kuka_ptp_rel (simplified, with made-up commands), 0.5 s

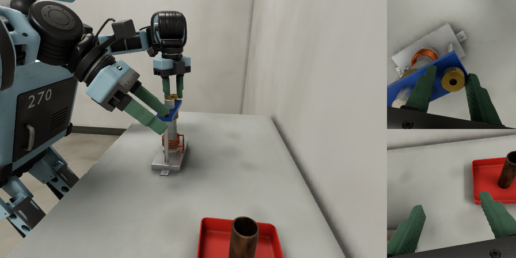R joints 136 66 -101 128 -117 63 61, 532 -257 1099, 73 14 -67, 18 -98 -1, 70. L joints 120 21 -84 94 -84 99 -149, 489 65 1046, 1 1 -100, 67 74 1, 38. Torso joints 433. Base. Camera 637 -626 1251, -11 90 -42, 99 12 1

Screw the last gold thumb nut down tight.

R: PTP_REL {A1 0.21, A2 0.01, A3 0.12, A4 0.02, A5 0.18, A6 0.12, A7 -0.07}
L: PTP_REL {A1 2.29, A2 0.27, A3 -2.64, A4 0.18, A5 1.78, A6 -1.89, A7 58.77}
SET_torso({t1 -1.0})
